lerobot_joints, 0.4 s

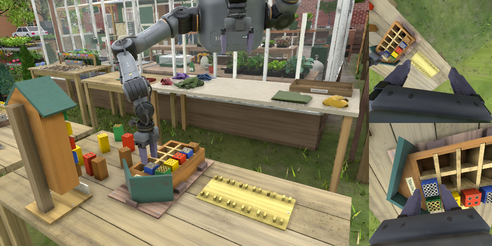R joints 56 56 -78 77 -69 -14 52, 477 -419 145, 1 1 -100, -81 59 0, 48. L joints 143 4 -110 117 -50 40 -152, 319 -40 527, 0 0 -100, 0 100 0, 94. Torso joints 736. Base. Camera 1383 -300 657, -93 3 -38, 5 100 -5
{"right_j1.pos": 56.1, "right_j2.pos": 55.5, "right_j3.pos": -77.8, "right_j4.pos": 76.6, "right_j5.pos": -68.9, "right_j6.pos": -13.9, "right_j7.pos": 52.3, "right_grip.pos": 51, "left_j1.pos": 143.2, "left_j2.pos": 4.3, "left_j3.pos": -109.5, "left_j4.pos": 117.1, "left_j5.pos": -49.8, "left_j6.pos": 40.2, "left_j7.pos": -151.6, "left_grip.pos": 100, "t1.pos": 735.8, "forward.pos": 0.0, "left.pos": 0.0, "turn_left.pos": 0.0}

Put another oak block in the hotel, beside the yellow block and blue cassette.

{"right_j1.pos": 49.9, "right_j2.pos": 68.6, "right_j3.pos": -75.7, "right_j4.pos": 88.1, "right_j5.pos": -65.9, "right_j6.pos": -12.6, "right_j7.pos": 58.5, "right_grip.pos": 51, "left_j1.pos": 143.2, "left_j2.pos": 4.3, "left_j3.pos": -109.5, "left_j4.pos": 117.1, "left_j5.pos": -49.9, "left_j6.pos": 40.2, "left_j7.pos": -151.6, "left_grip.pos": 100, "t1.pos": 735.7, "forward.pos": 0.0, "left.pos": 0.1, "turn_left.pos": 0.0}
